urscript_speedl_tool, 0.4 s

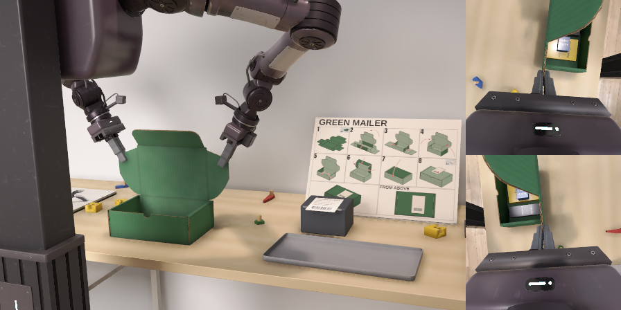R -36 305 1447, -45 87 21, 39 -2 92, 2. L -327 305 1559, 48 87 -15, -33 1 -95, 2. Base. Camera 492, -1 19 98, 100 3 0

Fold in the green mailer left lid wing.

speedl(in_tool([0.004, -0.033, 0.004, -0.32, 0.01, 0.57]), a=5) # right
rq_move(255) # right
speedl(in_tool([0.003, 0.031, 0.004, 0.34, 0.02, -0.55]), a=5) # left
rq_move(255) # left
set_base([0.000, 0.000, 0.000])
